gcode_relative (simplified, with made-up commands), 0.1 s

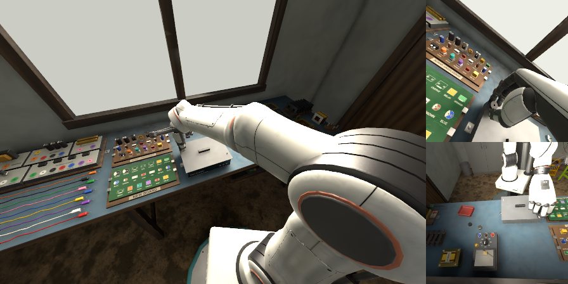R 501 357 84, 1 0 -100, 90 43 1, 17, tips 21 45 177, 34 85 178, 9 81 178, -14 57 94, -30 55 85. Base. Head 4 45. Camera 21 164 606, 70 5 -71, 8 -100 0

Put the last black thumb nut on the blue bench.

G91 G1 X0.0 Y0.0 Z0.0 A0.0 B0.0 C0.0 S1.2
M100 (ring) 0.0 0.0 -1.2
M100 (little) 0.0 0.0 -1.0
